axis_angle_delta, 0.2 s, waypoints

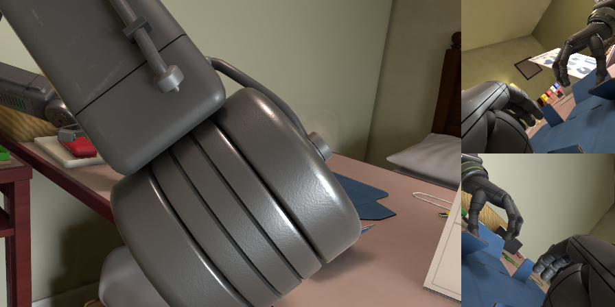R 426 -71 877, 39 55 -74, 42 61 67, 47, tips 12 9 105, 18 69 106, 3 69 105, -10 69 102, -23 71 92. L 421 64 876, 42 -52 -75, -47 58 -67, 47, tips 12 -9 104, 18 -69 105, 3 -69 105, -10 -69 102, -23 -71 92. Base. Camera -1 -614 1124, 61 74 -27, 79 -61 10

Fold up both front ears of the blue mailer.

right position: 0.0 2.2 -2.9; rotation: -0.02 0.02 -1.00 8.3; gripper: 4.6; thumb: 0.1 0.1 0.0; index: 0.0 0.0 0.0; middle: 0.0 0.0 0.0; ring: 0.0 0.0 0.0
left position: 0.2 -2.3 -2.9; rotation: 0.00 0.00 1.00 7.8; gripper: 4.6; thumb: 0.1 -0.1 0.0; middle: 0.0 0.1 0.1; ring: 0.0 0.0 0.0
base: 0.0 0.0 0.0
